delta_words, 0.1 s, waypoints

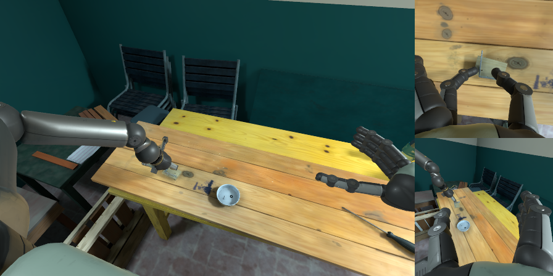R 308 330 267, -59 16 79, 77 -21 61, 126, tips 0 -75 145, 23 74 147, 0 74 147, -23 74 147. L -179 675 500, 7 90 43, 95 7 -30, 25, tips 0 24 145, 23 -102 129, 0 -19 147, -23 -101 130. Camera 737, 0 71 71, 100 0 0

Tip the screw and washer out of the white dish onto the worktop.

R right 1 L right 68 up 27 near 31 tipnear 12 ccw 4 tipleft 3 open 30t500515500i500500500m500482500r500499498
